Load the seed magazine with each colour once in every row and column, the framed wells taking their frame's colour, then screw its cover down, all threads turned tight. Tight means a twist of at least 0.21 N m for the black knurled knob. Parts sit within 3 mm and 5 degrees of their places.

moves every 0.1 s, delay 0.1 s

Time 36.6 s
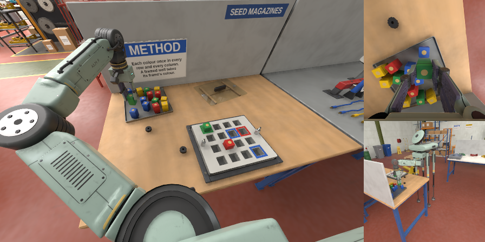C548 R435593378499600500400499509033e421553291

R549500475499496499500e498496494
R548500475499497499500e499496496
R550501475499497499500e501495498
R550501475500496499500e503494501
R550501475500496499500e505493504
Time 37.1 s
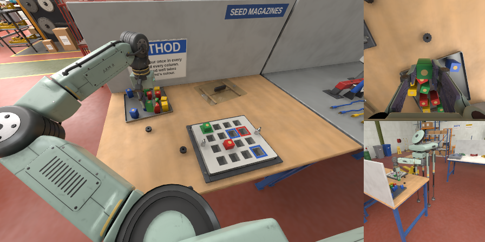C548 R463593363499600500400499501033e420550287

R549500475499497499500e506492506
R550500475499497499500e509491510
R549500475500496499500e510490510
R550500475500496499500e513489513
R548500475499497499500e515488515
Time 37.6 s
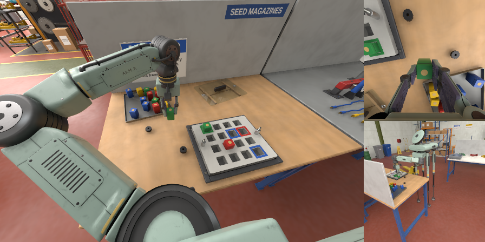C548 R490593350499600500400499494033e424545290

R548500476499497499500e516497522
R550500475500497500500e519503528
R549501476500497500500e522501528
R548500476500496499500e525505531
R548499475499496499500e529501530
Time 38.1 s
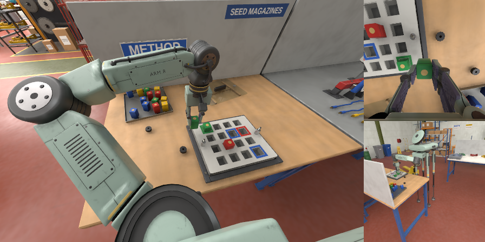C548 R513593338499600500401499489033e434543302

R549500475499497499500e534502532
R549500475500497500500e539502532
R548500476500496499500e542500528
R550500475500496499500e546502528
R550500475500497499500e549499524
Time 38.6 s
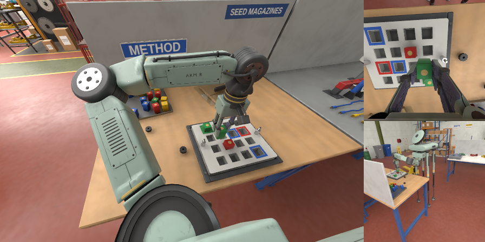C548 R542593323499600500402499482033e453543319

R547502476500497499500e548497519
R542503478500497499500e546505518
R533504483e538510515
R523505489
R512503495
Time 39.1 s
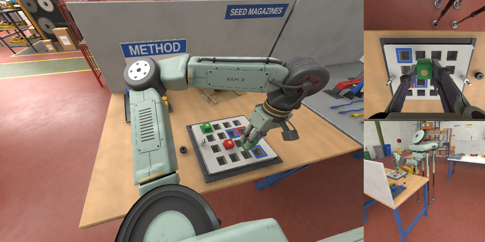C548 R565594311499600500403499477033e477544329

R504501498500500500500
hold
hold
hold
R499505500
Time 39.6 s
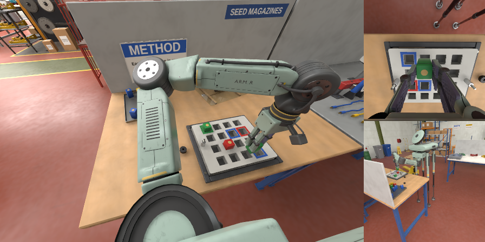C548 R568595309499600500403499477033e481545330

R499511500
R499520501
R499526501
R499526500
R500522500
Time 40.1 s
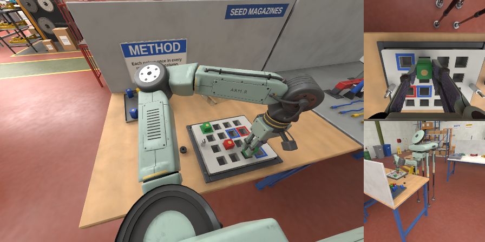C548 R567604310499600500403499477033e480548331

R500516500
R500512500
R500507500
hold
hold
